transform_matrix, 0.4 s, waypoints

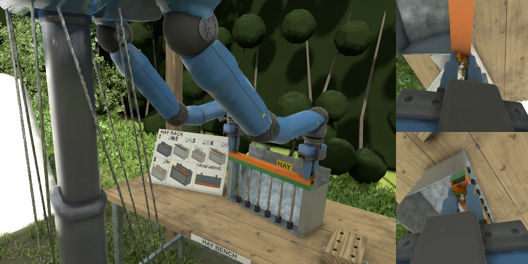R 667 -163 253, 0 0 -100, -99 17 0, 17. L 632 219 253, 0 0 -100, -100 9 0, 17. Base. Camera -283 -752 687, 57 78 -26, 81 -58 3
right matrix: -0.168 -0.986 0.000 0.667 -0.986 0.168 0.000 -0.163 0.000 0.000 -1.000 0.253; gripper: 0.017
left matrix: -0.093 -0.996 0.002 0.632 -0.996 0.093 -0.005 0.219 0.004 -0.002 -1.000 0.253; gripper: 0.017
base: 0.000 0.000 0.000

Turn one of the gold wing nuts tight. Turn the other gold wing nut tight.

right matrix: -0.621 -0.783 -0.008 0.666 -0.783 0.621 0.001 -0.163 0.004 0.007 -1.000 0.252; gripper: 0.000
left matrix: -0.800 -0.600 -0.003 0.633 -0.600 0.800 -0.003 0.219 0.004 0.000 -1.000 0.253; gripper: 0.000
